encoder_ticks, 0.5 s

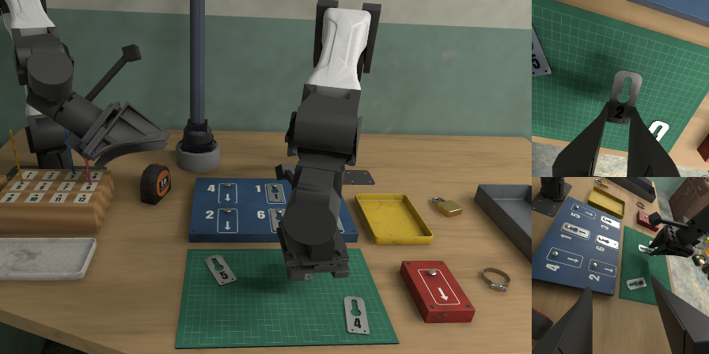R joints 27 -25 142 18 49 106, 252 -42 175, 19 83 -53, 81 18 56, 75. L joints 17 35 76 70 91 20, 418 179 45, -1 1 -100, -6 100 1, 29. Camera 929 66 478, -87 9 -48, 7 100 5
2352,1762,3659,2251,2605,3250,75,2237,2446,2914,2839,3078,2273,29

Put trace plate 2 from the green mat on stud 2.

2352,1762,3659,2251,2605,3250,75,2360,2313,3077,2806,3074,2385,24
